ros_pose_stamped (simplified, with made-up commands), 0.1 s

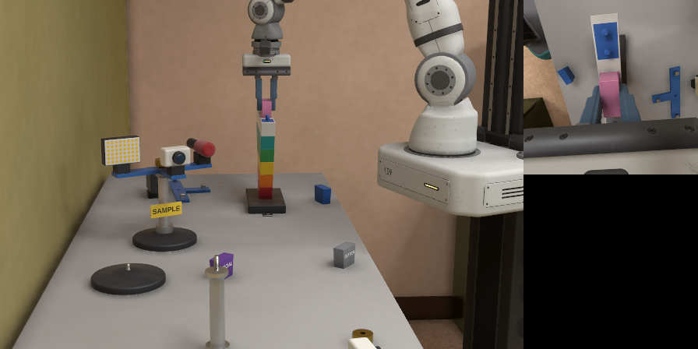R 334 -320 253, 0 0 -100, 92 -38 0, 21. Base. Camera 1187 1431 533, -42 -88 -22, -90 43 0
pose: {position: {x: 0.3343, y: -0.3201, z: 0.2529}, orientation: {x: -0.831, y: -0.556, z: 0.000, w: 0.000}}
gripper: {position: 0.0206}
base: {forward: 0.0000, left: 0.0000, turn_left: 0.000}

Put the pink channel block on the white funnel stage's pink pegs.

pose: {position: {x: 0.3343, y: -0.3201, z: 0.2517}, orientation: {x: -0.832, y: -0.556, z: 0.000, w: 0.000}}
gripper: {position: 0.0375}
base: {forward: -0.0002, left: 0.0000, turn_left: 0.000}
